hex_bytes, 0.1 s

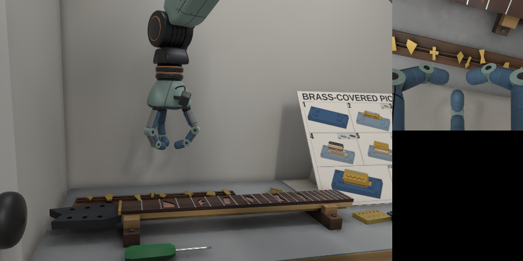R -57 144 640, 0 100 0, -100 0 9, 25, tips 0 -21 133, 18 10 132, -18 10 133. Base. Camera 1157, 1 16 99, 100 -3 0

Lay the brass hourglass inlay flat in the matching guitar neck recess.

7E88287EC800800800D27800800800800800800800800800800800800
